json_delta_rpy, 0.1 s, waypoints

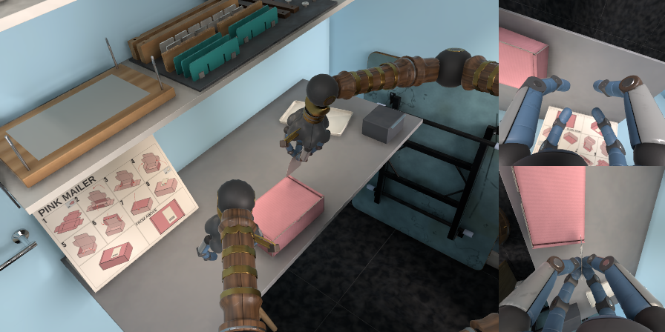R 779 -118 1095, 33 -6 -94, 55 -80 24, 2, tips 0 -11 179, 12 0 179, 1 11 179, -10 0 179. L 752 268 1056, 30 -5 -95, -79 55 -28, 68, tips 0 43 179, 44 0 179, 0 -44 179, -44 0 179. Base. Camera 226 671 1940, 52 -53 -67, -78 -61 -13

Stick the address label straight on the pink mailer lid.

{"right": {"position": {"x": 20.0, "y": 71.2, "z": -0.4}, "rotation": {"roll": 0.0, "pitch": -2.4, "yaw": 0.4}, "grip": 0.00, "thumb": {"thumb_x": 0.0, "thumb_y": 8.1, "thumb_z": -4.4}, "index": {"index_x": -9.3, "index_y": 0.1, "index_z": -4.4}, "middle": {"middle_x": 0.0, "middle_y": -13.0, "middle_z": -8.0}, "ring": {"ring_x": 14.0, "ring_y": 0.0, "ring_z": -8.0}}, "left": {"position": {"x": -0.1, "y": -0.2, "z": 0.1}, "rotation": {"roll": 0.2, "pitch": -0.6, "yaw": -0.2}, "thumb": {"thumb_x": 0.0, "thumb_y": 0.1, "thumb_z": 0.0}, "index": {"index_x": -0.3, "index_y": 0.0, "index_z": -0.1}, "middle": {"middle_x": 0.0, "middle_y": -0.1, "middle_z": -0.1}, "ring": {"ring_x": -0.1, "ring_y": 0.0, "ring_z": -0.1}}, "base": {"forward": -0.2, "left": -0.3, "turn_left": 0.0}}
